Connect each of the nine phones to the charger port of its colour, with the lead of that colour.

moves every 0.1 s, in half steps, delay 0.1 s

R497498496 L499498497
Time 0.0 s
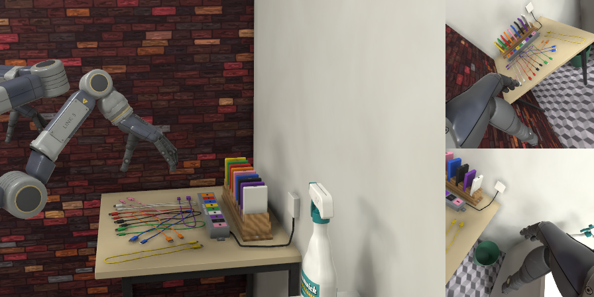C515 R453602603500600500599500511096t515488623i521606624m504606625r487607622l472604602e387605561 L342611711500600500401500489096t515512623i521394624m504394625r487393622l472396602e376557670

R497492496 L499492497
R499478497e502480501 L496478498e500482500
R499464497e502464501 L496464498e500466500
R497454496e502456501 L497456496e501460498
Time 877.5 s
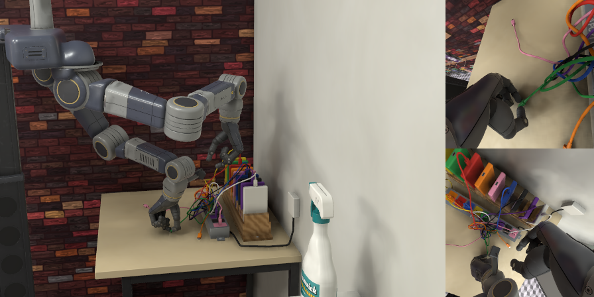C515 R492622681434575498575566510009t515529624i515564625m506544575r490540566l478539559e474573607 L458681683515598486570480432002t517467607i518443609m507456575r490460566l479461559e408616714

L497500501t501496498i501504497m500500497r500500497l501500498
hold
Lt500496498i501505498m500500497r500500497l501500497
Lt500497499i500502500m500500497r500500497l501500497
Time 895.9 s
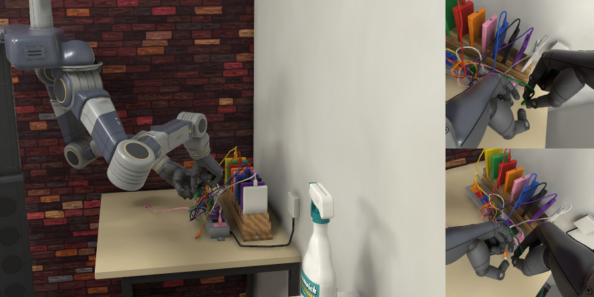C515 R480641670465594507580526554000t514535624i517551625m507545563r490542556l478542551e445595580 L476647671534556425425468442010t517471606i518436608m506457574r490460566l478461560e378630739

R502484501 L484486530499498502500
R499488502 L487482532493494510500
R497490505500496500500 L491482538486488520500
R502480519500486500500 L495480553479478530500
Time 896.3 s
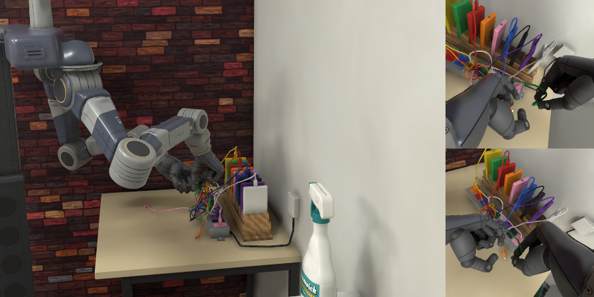C515 R481638670465594507580526555000t514535624i517551625m507545563r490542556l478542551e446594580 L474644677534555424429462441010t517471606i518436608m506457574r490460566l478461560e373631738

R508466539501472498500 L496480564471472537500
R509460573503456495500 L498480570467470537500
R507464588503452493500 L498484564471474533500
R502478556503470495500e545482541 L498490537484486519500
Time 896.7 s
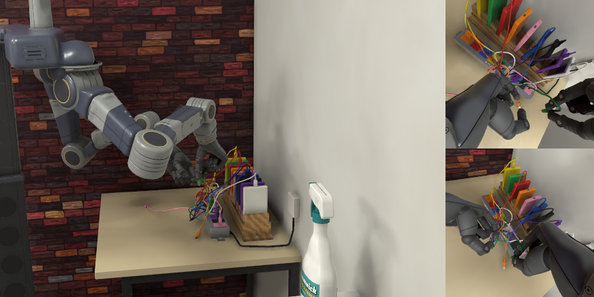C515 R483632681467594499564523573000t514535624i517551625m507545563r490542556l478542551e456590587 L473640690536548420455434440010t517471606i518436608m506457574r490460566l478461560e375631740

R499492517
L497496496500500500500
hold
hold
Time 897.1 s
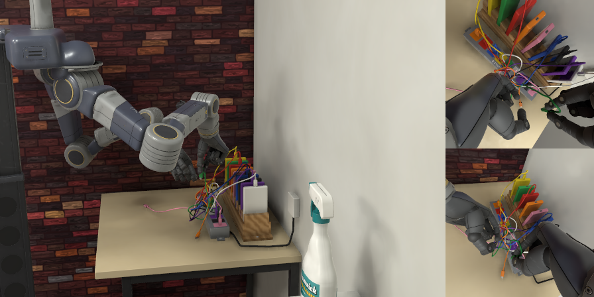C515 R483630686468595497558522578000t514535624i517551625m507545563r490542556l478542551e462587592 L473639693537546419461429442010t517471606i518436608m506457574r490460566l478461560e377631741

hold
R499500502 L498502504
R500500500 L498502504
R498500499
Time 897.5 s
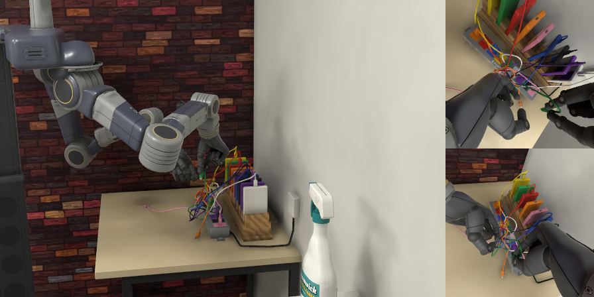C515 R484630686468595497558522578000t514535624i517551625m507545563r490542556l478542551e462588592 L474639694537546419461429442010t517471606i518436608m506457574r490460566l478461560e377630741

hold
hold
R504486551505480494500 L501492529485486513500
R511476603511460485500 L503484559470472526500e511492519
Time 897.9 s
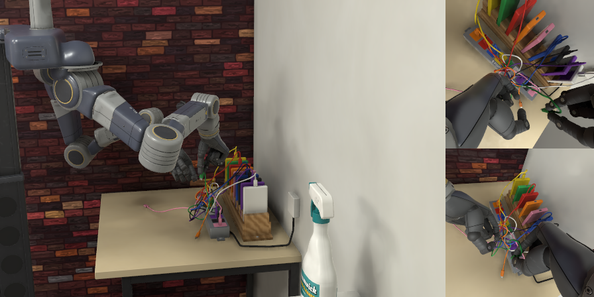C515 R484630686469595497557521579000t514535624i517551625m507545563r490542556l478542551e461588592 L474639694537545419462428442010t517471606i518436608m506457574r490460566l478461560e377631741

R516474625516454481500 L508482572464466529500
R518478624518458480500e540490588 L511484570462468528500
R521480619518462480500e533490589 L512484559461472530500
R524482616517466479500e528490595 L513482551461474530500
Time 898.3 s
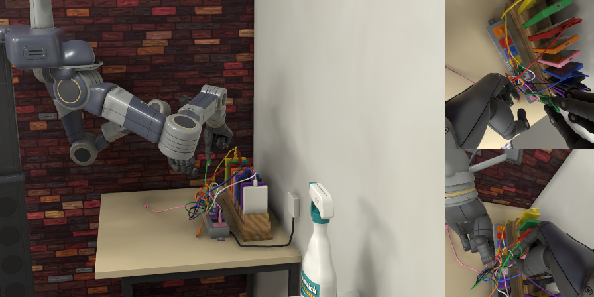C515 R489625713482598500530505595000t514535624i517551625m507545563r490542556l478542551e471586610 L477635709548532419493409460010t517471606i518436608m506457574r490460566l478461560e379629745

R533488616511466477500e522484606 L516484541457480530500
R541496613504464473500e516476619 L518488533454486531500
R553506603497466470500e507472621 L518490527452492530500
R562514587494470471500e495474617 L517494519451496528500
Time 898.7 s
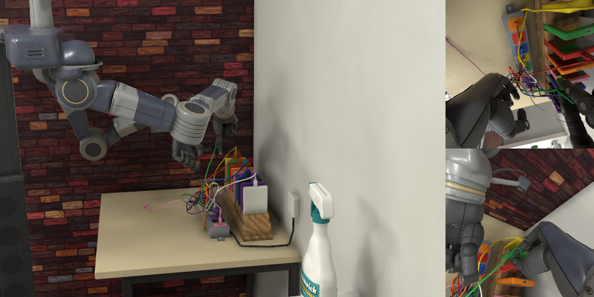C515 R497624737499600503504497600000t514535624i517551625m507545563r490542556l478542551e477582633 L481632717554518417520402492010t517471606i518436608m506457574r490460566l478461560e386626749

R559518557496480480500e489482592 L513496511459498520500
R547520527498490490500 L505496503469500514500
R528522507 L500496496483502507500
R509518500502500496500 L498498495
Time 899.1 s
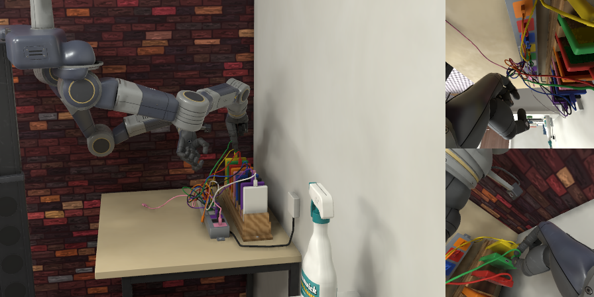C515 R509629749511599500490501600000t514535624i517551625m507545563r490542556l478542551e475578653 L483630719553502415534408519010t517471606i518436608m506457574r490460566l478461560e391623752

R499510497
hold
hold
hold
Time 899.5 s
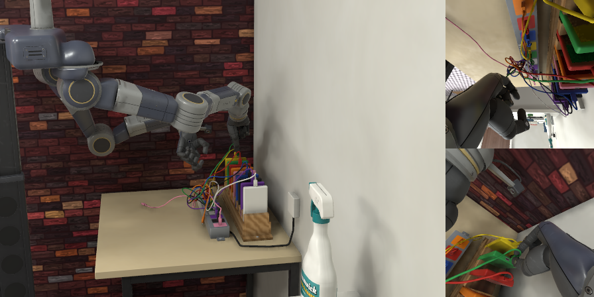C515 R510631749512599500491501600000t514535624i517551625m507545563r490542556l478542551e474579654 L483630719552501415534408520010t517471606i518436608m506457574r490460566l478461560e391623752

hold
R497498496
R495496496 L497498496
hold
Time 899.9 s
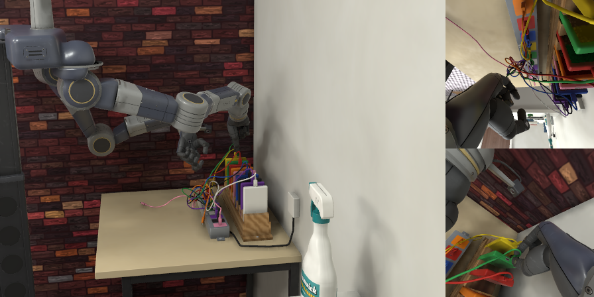C515 R510631748512599500491501600000t514535624i517551625m507545563r490542556l478542551e474579653 L483630719552501415534408519010t517471606i518436608m506457574r490460566l478461560e391623752

hold
R499498497
hold
hold
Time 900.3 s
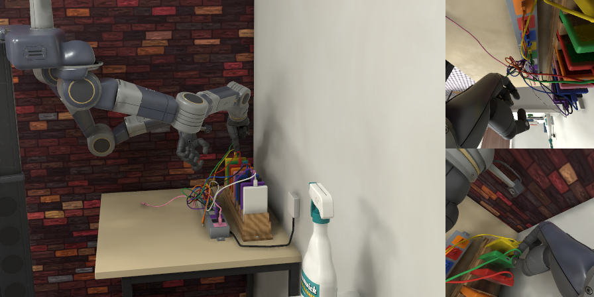C515 R510630748512599500491501600000t514535624i517551625m507545563r490542556l478542551e475579653 L483630719552501415534408519010t517471606i518436608m506457574r490460566l478461560e391623752

hold
hold
hold
hold
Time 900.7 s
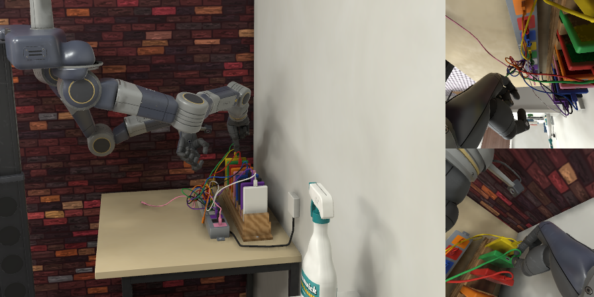C515 R510630748512599500491501600000t514535624i517551625m507545563r490542556l478542551e475579653 L483630719552501415534408519010t517471606i518436608m506457574r490460566l478461560e391623752

hold
hold
hold
hold
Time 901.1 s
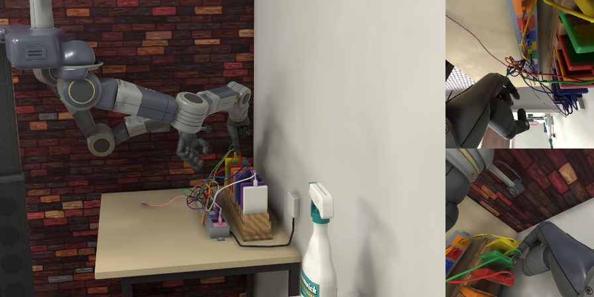C515 R510630748512599500491501600000t514535624i517551625m507545563r490542556l478542551e475579653 L483630719552501415534408519010t517471606i518436608m506457574r490460566l478461560e391623752

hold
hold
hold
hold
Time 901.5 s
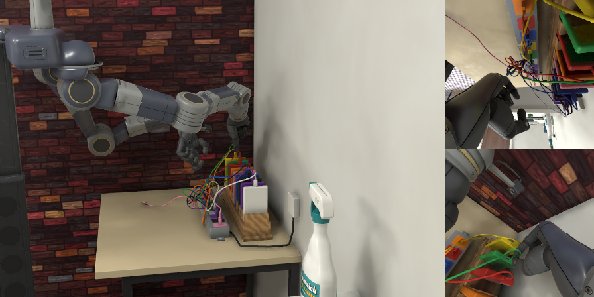C515 R510630748512599500491501600000t514535624i517551625m507545563r490542556l478542551e475579653 L483630719552501415534408519010t517471606i518436608m506457574r490460566l478461560e391623752

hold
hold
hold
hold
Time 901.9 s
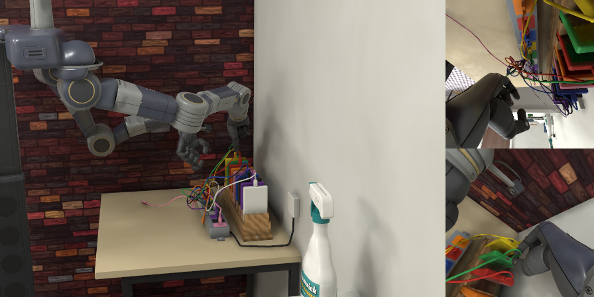C515 R510630748512599500491501600000t514535624i517551625m507545563r490542556l478542551e475579653 L483630719552501415534408519010t517471606i518436608m506457574r490460566l478461560e391623752

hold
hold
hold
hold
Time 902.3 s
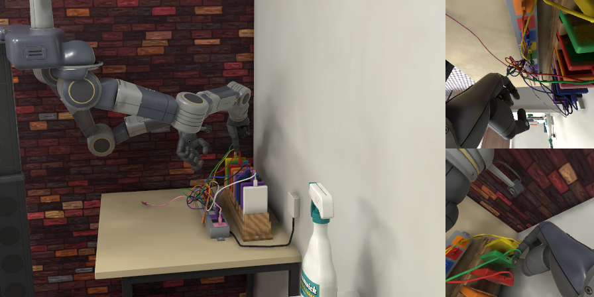C515 R510630748512599500491501600000t514535624i517551625m507545563r490542556l478542551e475579653 L483630719552501415534408519010t517471606i518436608m506457574r490460566l478461560e391623752

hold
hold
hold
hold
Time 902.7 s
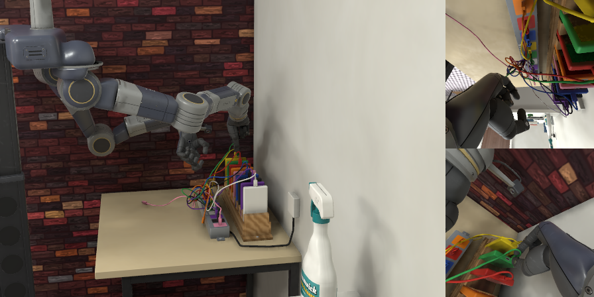C515 R510630748512599500491501600000t514535624i517551625m507545563r490542556l478542551e475579653 L483630719552501415534408519010t517471606i518436608m506457574r490460566l478461560e391623752

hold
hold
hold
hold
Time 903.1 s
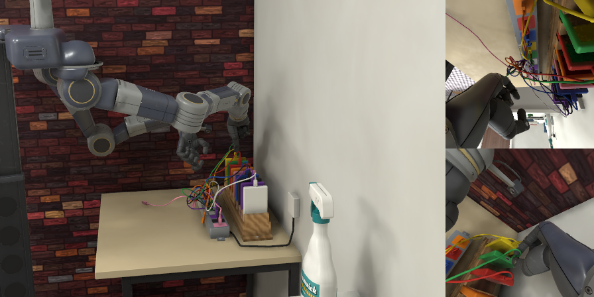C515 R510630748512599500491501600000t514535624i517551625m507545563r490542556l478542551e475579653 L483630719552501415534408519010t517471606i518436608m506457574r490460566l478461560e391623752

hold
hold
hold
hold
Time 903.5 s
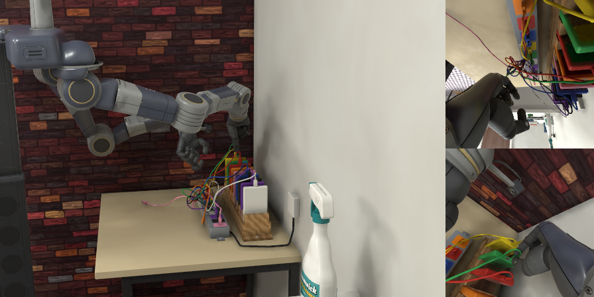C515 R510630748512599500491501600000t514535624i517551625m507545563r490542556l478542551e475579653 L483630719552501415534408519010t517471606i518436608m506457574r490460566l478461560e391623752

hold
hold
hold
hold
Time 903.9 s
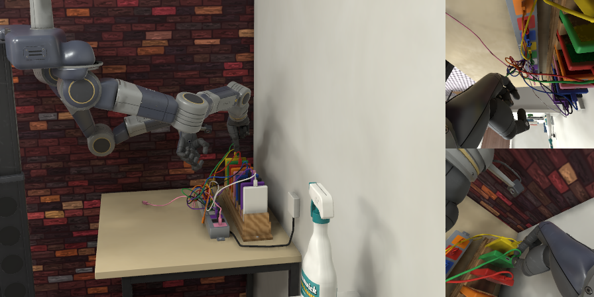C515 R510630748512599500491501600000t514535624i517551625m507545563r490542556l478542551e475579653 L483630719552501415534408519010t517471606i518436608m506457574r490460566l478461560e391623752

R499504497500510513500
R503508499502518528500
R503510499502516528500
R503508499499512521500
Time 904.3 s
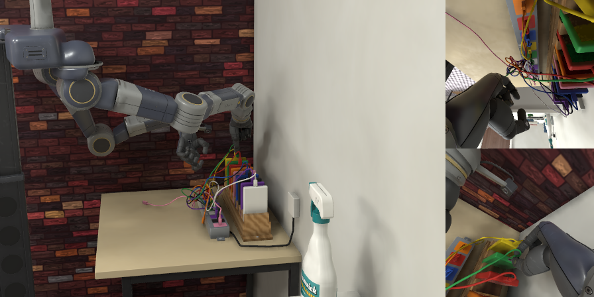C515 R510632748499600501499499600000t514535624i517551625m507545563r490542556l478542551e474579655 L483630719552501415534408519010t517471606i518436608m506457574r490460566l478461560e391623752

R500504500498506513500
R498500499
hold
hold
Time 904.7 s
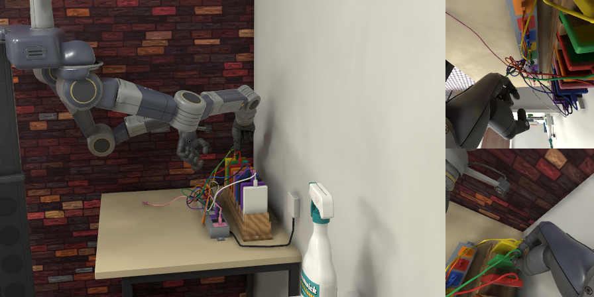C515 R510633748491600500503500600000t514535624i517551625m507545563r490542556l478542551e472579659 L483630719552501415534408519010t517471606i518436608m506457574r490460566l478461560e391623752

hold
R499500497
R499502497
hold
R497502496
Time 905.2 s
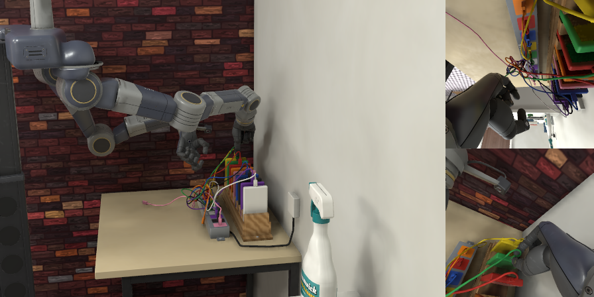C515 R511634748491600500503500600000t514535624i517551625m507545563r490542556l478542551e472579659 L483630719552501415534408519010t517471606i518436608m506457574r490460566l478461560e391623752

R497502496
hold
hold
R498498499
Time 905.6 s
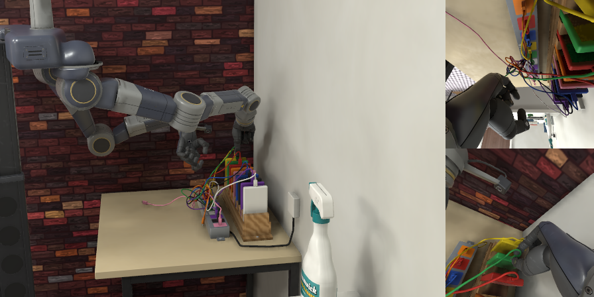C515 R511634748491600500503500600000t514535624i517551625m507545563r490542556l478542551e472579659 L483630719552501415534408519010t517471606i518436608m506457574r490460566l478461560e391623752

R498496499499498502500
R499496497498498504500
R498496499500498504500
R498498499
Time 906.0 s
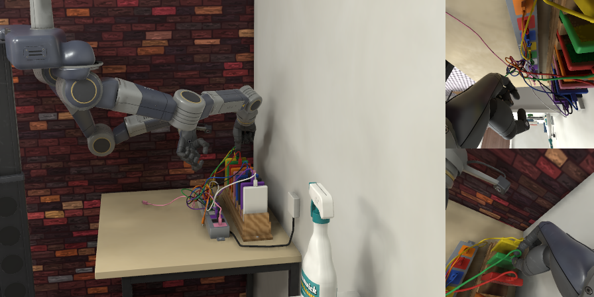C515 R511634748490600500502501600000t514535624i517551625m507545563r490542556l478542551e472579660 L483630719552501415534408519010t517471606i518436608m506457574r490460566l478461560e391623752

hold
R497500496
R496502498
hold
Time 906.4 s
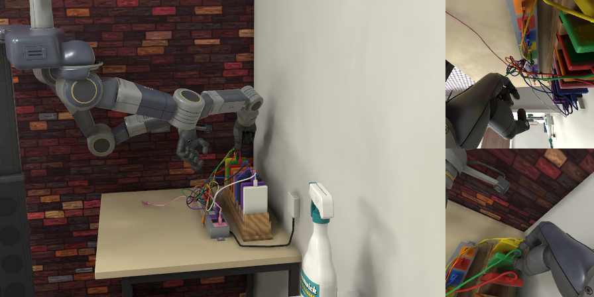C515 R511634748489599500501500600000t514535624i517551625m507545563r490542556l478542551e472578661 L483630719552501415534408519010t517471606i518436608m506457574r490460566l478461560e391623752

hold
hold
R497498496
hold
R497496496
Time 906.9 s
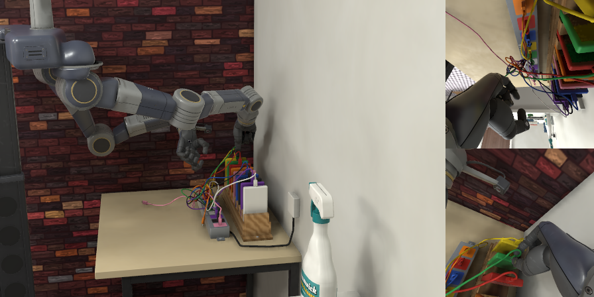C515 R511634748489599500501500600000t514535624i517551625m507545563r490542556l478542551e472578662 L483630719552501415534408519010t517471606i518436608m506457574r490460566l478461560e391623752

R496494498
hold
hold
hold
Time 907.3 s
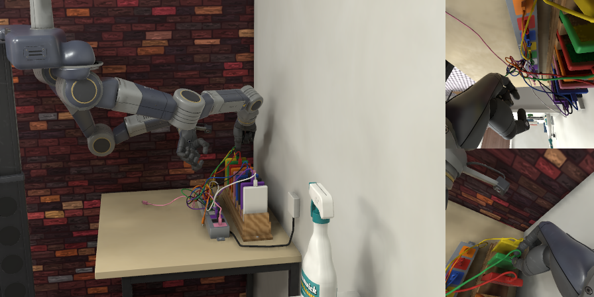C515 R511633748489599500501500600000t514535624i517551625m507545563r490542556l478542551e472578661 L483630719552501415534408519010t517471606i518436608m506457574r490460566l478461560e391623752

hold
R496500498
hold
R497500496
R497500496
R497502496
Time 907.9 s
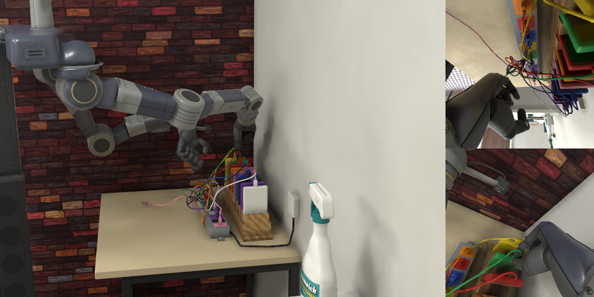C515 R511633748489599500501500600000t514535624i517551625m507545563r490542556l478542551e472578661 L483630719552501415534408519010t517471606i518436608m506457574r490460566l478461560e391623752

R496502498
R496502498
hold
hold
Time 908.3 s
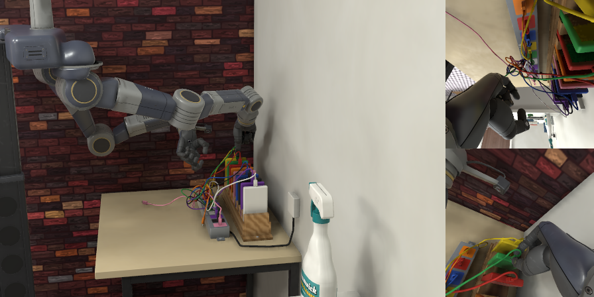C515 R511634748489599500501500600000t514535624i517551625m507545563r490542556l478542551e471578661 L483630719552501415534408519010t517471606i518436608m506457574r490460566l478461560e391623752

R499500497499496502500
R498498499499492502500
R496498500499492502500
R496498498500494500500
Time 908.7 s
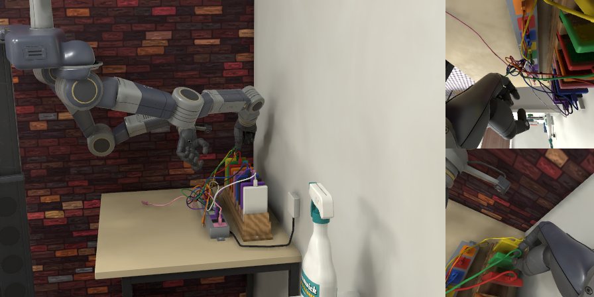C515 R511634748488599499498501600000t514535624i517551625m507545563r490542556l478542551e471577664 L483630719552501415534408519010t517471606i518436608m506457574r490460566l478461560e391623752

R497498496500498500500
R495500496
R495502496500502500500
hold
